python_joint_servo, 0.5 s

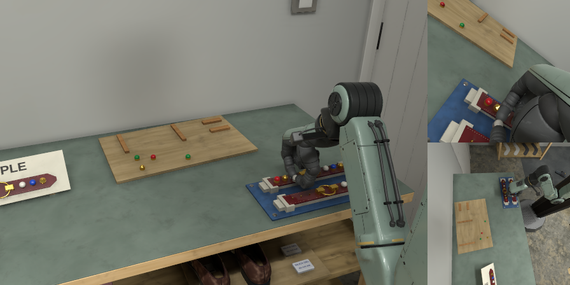R joints 32 -2 138 6 -99 -6, 448 -180 896, 1 0 -100, 92 -39 1, 1, tips 22 40 128, 24 68 131, 8 52 85, -13 50 75. Torso joints 598. Base. Camera -10 431 1393, 68 -56 -48, -64 -77 -1
arm.servo_j([0.553, -0.034, 2.411, 0.102, -1.732, -0.105])
arm.gripper.move(0.001)
arm.move_thumb(0.022, 0.040, 0.128)
arm.move_index(0.024, 0.068, 0.131)
arm.move_middle(0.008, 0.052, 0.085)
arm.move_ring(-0.013, 0.050, 0.075)
torso.move(0.598)
base.move(0.000, 0.000, 0.000)

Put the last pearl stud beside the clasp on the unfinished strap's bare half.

arm.servo_j([0.684, -0.086, 2.417, 0.207, -1.710, -0.250])
arm.gripper.move(0.000)
arm.move_thumb(0.022, 0.042, 0.128)
arm.move_index(0.025, 0.066, 0.130)
arm.move_middle(0.008, 0.052, 0.084)
arm.move_ring(-0.013, 0.049, 0.075)
